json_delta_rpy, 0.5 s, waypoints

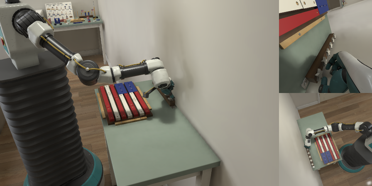R 533 -544 50, 55 -21 -81, 35 94 0, 11, tips 17 28 106, 17 66 108, 6 43 74, -10 40 66, -21 39 60. Base. Camera -209 -1294 663, 51 71 -49, 80 -60 -4

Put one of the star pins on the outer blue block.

{"arm": {"position": {"x": -1.9, "y": -2.4, "z": -18.2}, "rotation": {"roll": 0.1, "pitch": 0.1, "yaw": 0.5}, "thumb": {"thumb_x": 0.0, "thumb_y": -0.2, "thumb_z": 0.1}, "index": {"index_x": -0.1, "index_y": -0.7, "index_z": -0.8}, "middle": {"middle_x": -0.7, "middle_y": 0.1, "middle_z": 0.1}, "ring": {"ring_x": -0.1, "ring_y": 0.0, "ring_z": -0.3}, "little": {"little_x": 0.3, "little_y": 0.0, "little_z": 0.1}}, "base": {"forward": 0.1, "left": -0.1, "turn_left": 0.0}}
